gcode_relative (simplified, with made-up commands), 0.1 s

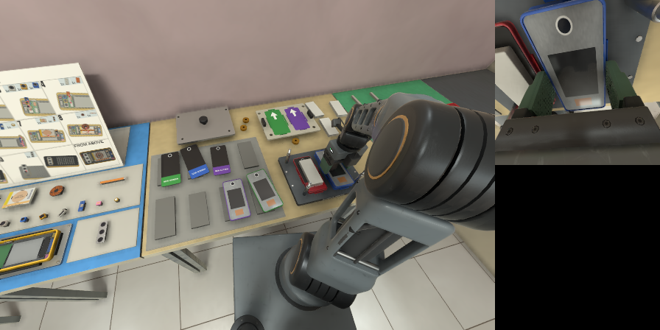R 356 -153 38, -1 1 -100, 18 -98 -1, 68. Base. Head -4 54. Camera 12 161 548, 58 -4 -81, -7 -100 0

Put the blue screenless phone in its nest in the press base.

G91 G1 X0.0 Y0.0 Z-2.0 A0.0 B-0.3 C0.0 S61.8
